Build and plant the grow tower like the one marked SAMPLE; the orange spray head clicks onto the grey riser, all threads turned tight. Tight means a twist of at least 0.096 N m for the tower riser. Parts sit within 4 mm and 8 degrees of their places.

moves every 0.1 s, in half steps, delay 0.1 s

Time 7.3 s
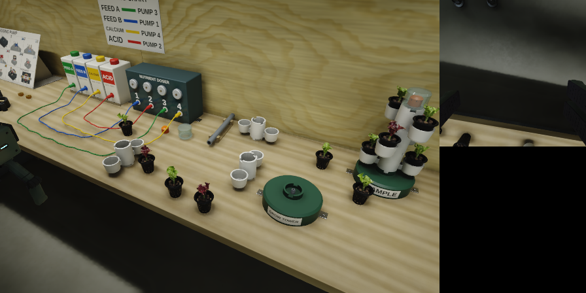C535 R401592346500600500405500531120e375568268

hold
R500494500
R500480500e500482500
R500464500e500464500
R500456500e500454500
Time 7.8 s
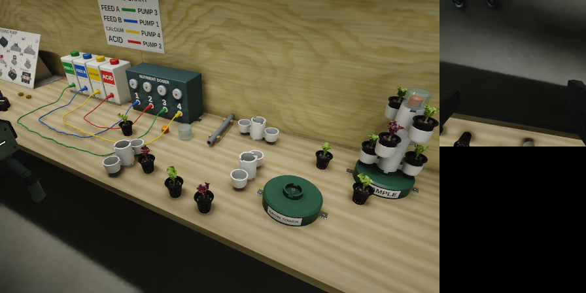C535 R401589346500600500405500531120e375566268

R500460500e500458500
R500470500e498468498
hold
hold
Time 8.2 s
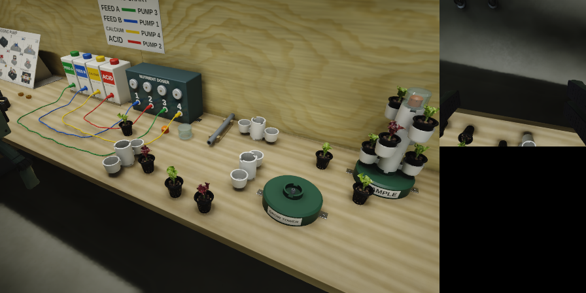C535 R401582346500600500405500531120e375558268

hold
hold
hold
B501501500
B506504500
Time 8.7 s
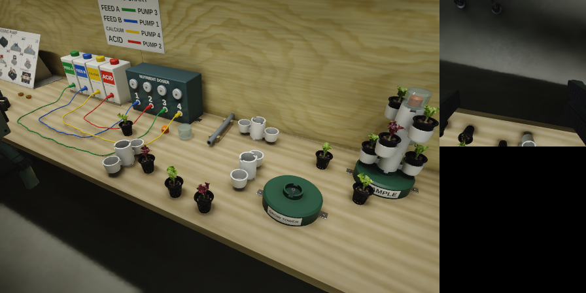C535 R401582346500600500405500531120e374558268

B514509499
B524515498
B534521497
B541526497
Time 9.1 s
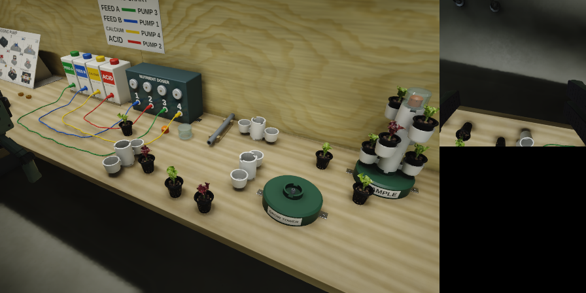C535 R400582352500600500405500531120e373558274

B547530496
B553533496
B556535496
B558536496
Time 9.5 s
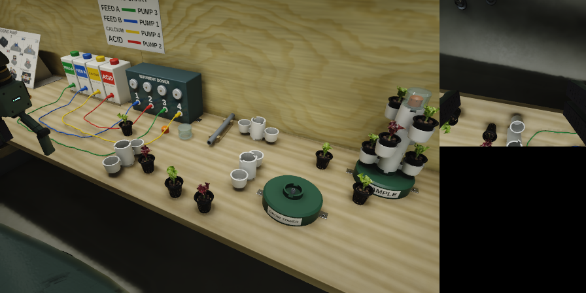C535 R396582375500600500405500532120e368558297

B559537495
B558536496
B556535496
B553533496
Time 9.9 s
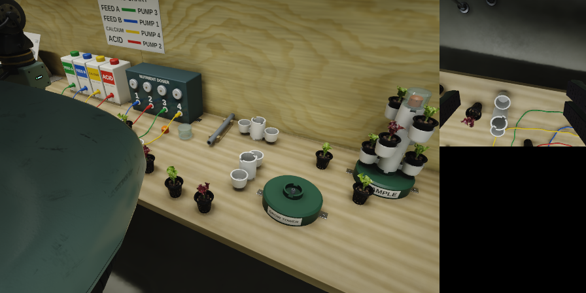C535 R391582403500600500406500533120e363558326

B546529496
B540526497
B532521498
B524515498
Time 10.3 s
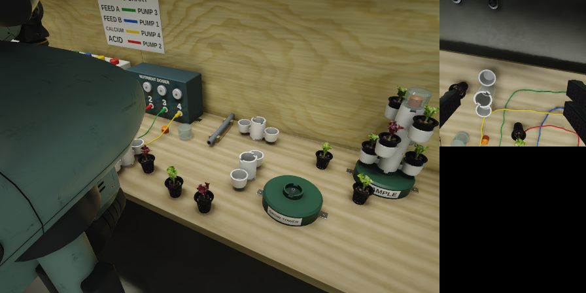C535 R387582427500600500406500534120e358557349

B515509499
hold
hold
hold
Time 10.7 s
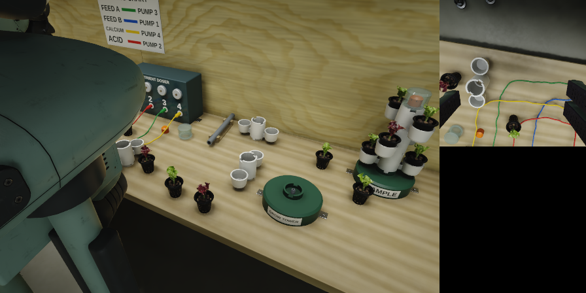C535 R386582435500600500406500535120e357557358

hold
hold
R521504503500500500462e506486501
R548510506500502500500e510480509
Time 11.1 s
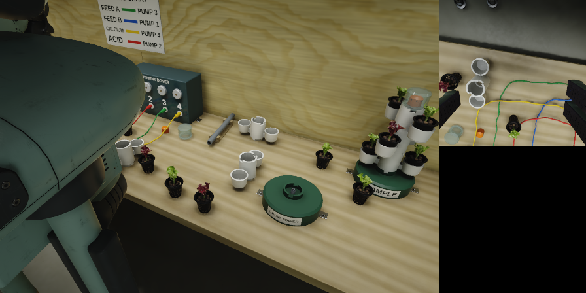C535 R386582435500600500406500535120e357558357

R577518511500504500500e512482524
R596522514500504500500e515488538
R608524514500504500500e517494552
R610524512500504500500e517504562
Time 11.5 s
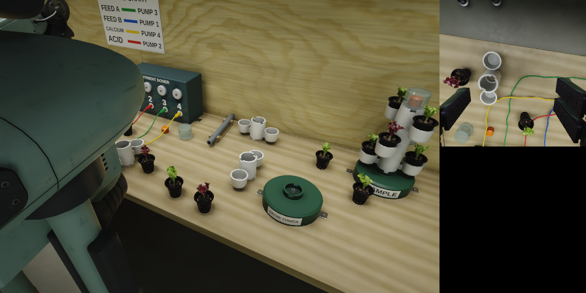C535 R400586437500600500407500537097e359554362

R609524508500506498500e519502562
R611526505e525498563
R614528503500504498500e529508572
R611528499500504498500e532518578
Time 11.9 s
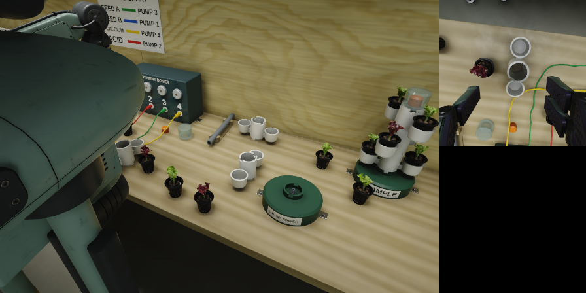C535 R423591438499600500408500540082e364553375

R613528497502506498500
R612526493502506500500
R608526490500504500500e551486560
R607528486500504498500
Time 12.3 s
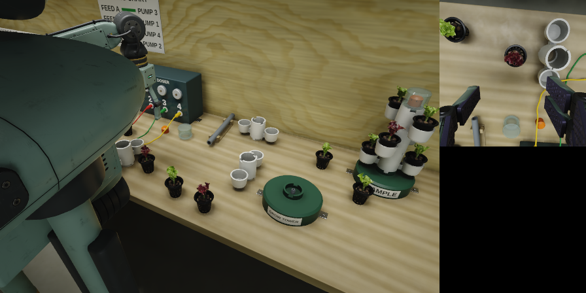C535 R447597437499600500410499543082e372555390

R609528483500506498500e557516573
R610530481e564522576
R608530477500504498500e570508565
R609530473500504498500e577500558
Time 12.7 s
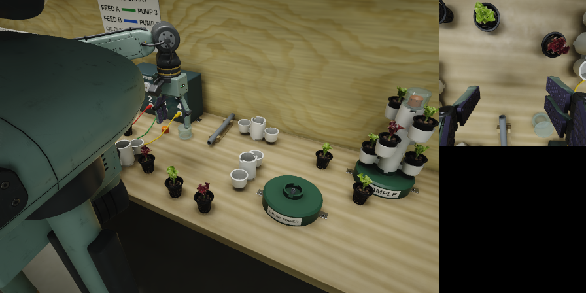C535 R469603434499600500411500546082e385556405

R608528469502506498500e582522563
R604530470502506500500e585528560
R604530466e590514550
R603530464500504498500e592500537
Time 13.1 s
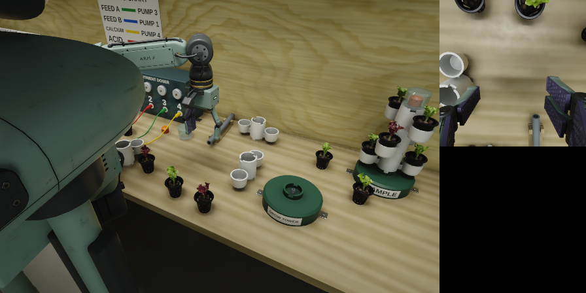C535 R492609427499600500413499549082e403558418

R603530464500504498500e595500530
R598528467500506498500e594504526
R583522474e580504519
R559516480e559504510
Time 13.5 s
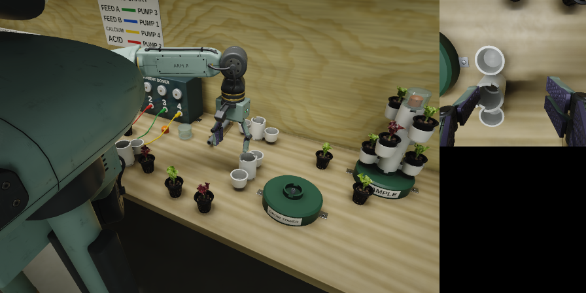C535 R513615420499600500414500552082e423559424

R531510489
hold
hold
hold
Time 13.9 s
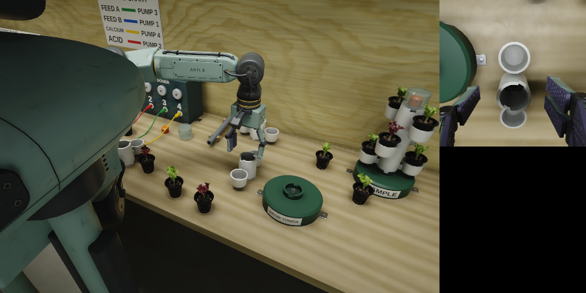C535 R521618417500600500415500552082e431559426

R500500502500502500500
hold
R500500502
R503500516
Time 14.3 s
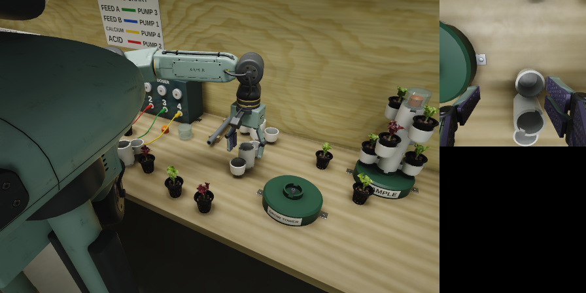C535 R521617417500600500415500553082e431559426

R504500534500502500500
R505502554
R505502566500504500500e507510505
R505500564e509504503
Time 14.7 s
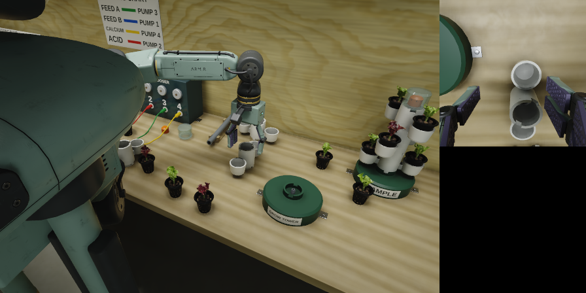C535 R522618424500600500416500554082e432561426

R504500548
R503500528502502500500
hold
hold
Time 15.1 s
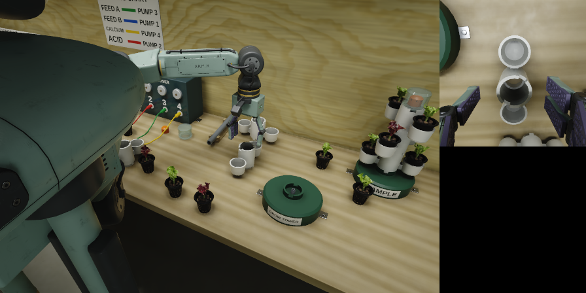C535 R523618434500600500417500555082e433562427

hold
hold
R503518506
R508536513
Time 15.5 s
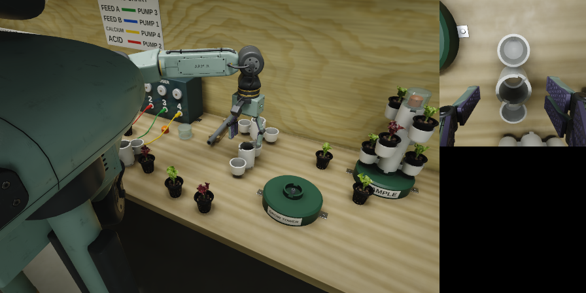C535 R523618434500600500417500556082e433562427

R509552515
R506556513
R503552508e501522506
R502538502e503512504
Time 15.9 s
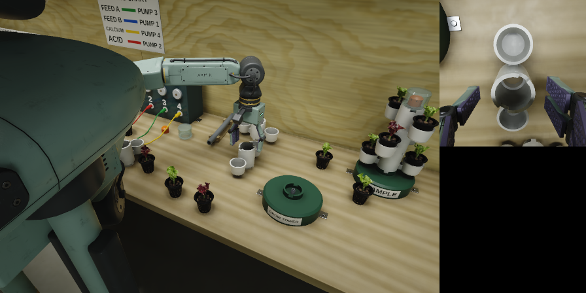C535 R524627437500600500417500555082e434568429

R500520500
hold
hold
R500500500500500500467
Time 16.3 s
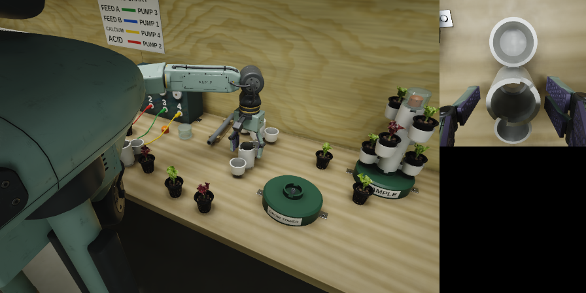C535 R525632437500600500417500556082e434569429

hold
hold
hold
hold
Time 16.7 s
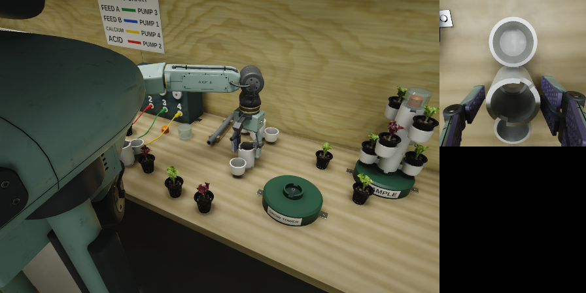C535 R525632437500600500417500556066e434570429

hold
hold
hold
R500500500500500500493
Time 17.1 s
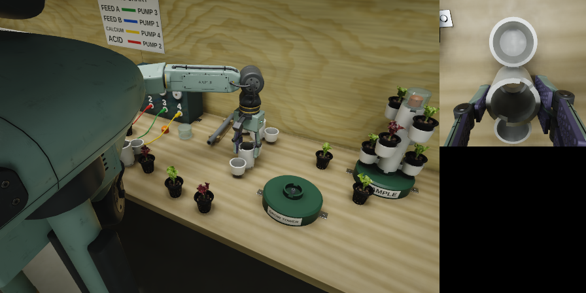C535 R525632437500600500417500556055e434570429

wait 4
R502476498500502500500
R505452493500506500500
R513442480500518500500
R521452468500530500500e519478495
